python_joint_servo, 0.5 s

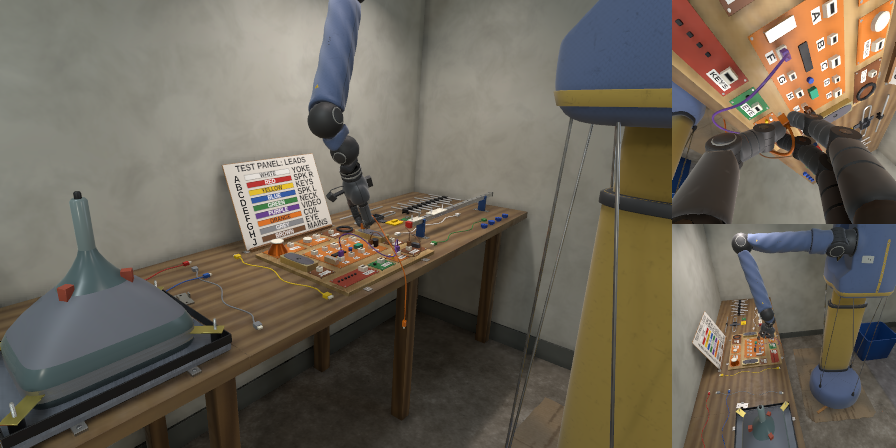R joints -36 95 -25 115 -62 -18 -131, 132 -706 869, -46 -18 -87, -31 -88 35, 0, tips 0 -9 175, 15 13 179, -15 1 174. Torso joints 921. Base. Camera 960 194 1232, -59 -75 -29, -78 62 0
arm.servo_j([-0.631, 1.661, -0.430, 2.012, -1.083, -0.320, -2.280])
arm.gripper.move(0.000)
arm.move_thumb(0.000, -0.009, 0.175)
arm.move_index(0.015, 0.013, 0.179)
arm.move_middle(-0.015, 0.001, 0.174)
torso.move(0.921)
base.move(0.000, 0.000, 0.000)

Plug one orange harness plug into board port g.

arm.servo_j([-0.625, 1.576, -0.412, 1.849, -1.102, -0.325, -2.422])
arm.move_thumb(0.000, 0.014, 0.162)
arm.move_index(0.015, -0.012, 0.167)
arm.move_middle(-0.015, -0.010, 0.168)
